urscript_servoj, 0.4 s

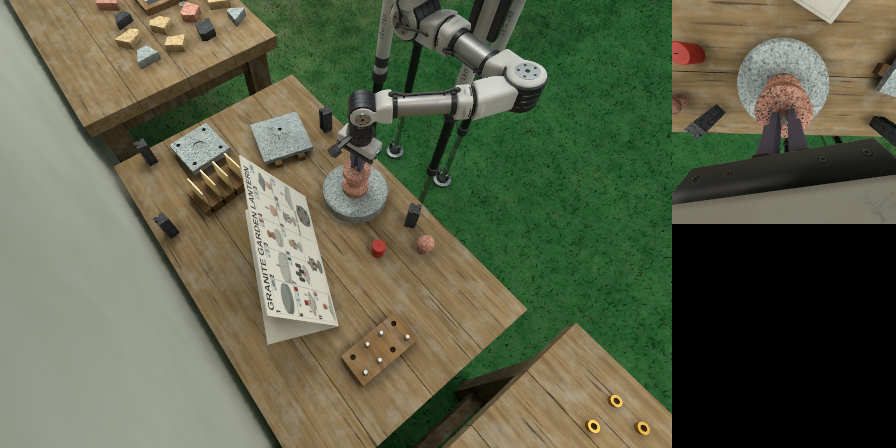R joints -79 94 93 131 -92 -85 -53, 589 83 158, -1 -1 -100, 1 -100 1, 11. Torso joints 630. Base. Camera 1134 437 1042, -36 -29 -89, -62 78 0
servoj([-1.3791, 1.6449, 1.6299, 2.2931, -1.5974, -1.4768, -0.9223])
rq_move(230)
set_torso([0.630])
set_base([0.000, 0.000, 0.0000])

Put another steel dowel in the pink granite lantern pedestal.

rq_move(193)
